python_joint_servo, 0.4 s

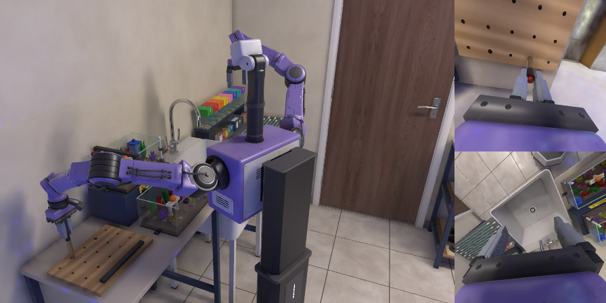R joints 160 37 39 68 77 145 137, 473 -347 538, 0 0 -100, 0 100 0, 94. L joints 137 60 8 76 -36 -73 34, 486 570 121, 0 1 -100, -38 92 1, 17. Torso joints 786. Base. Camera -699 858 929, 66 -63 -41, -70 -72 -1
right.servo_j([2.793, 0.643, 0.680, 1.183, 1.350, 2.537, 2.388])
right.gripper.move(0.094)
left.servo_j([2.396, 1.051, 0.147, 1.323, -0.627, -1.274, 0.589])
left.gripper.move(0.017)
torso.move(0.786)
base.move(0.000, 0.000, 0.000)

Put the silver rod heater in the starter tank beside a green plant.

right.servo_j([2.795, 0.646, 0.679, 1.186, 1.349, 2.537, 2.388])
left.servo_j([2.556, 1.032, 0.093, 1.391, -0.603, -1.372, 0.669])
left.gripper.move(0.013)
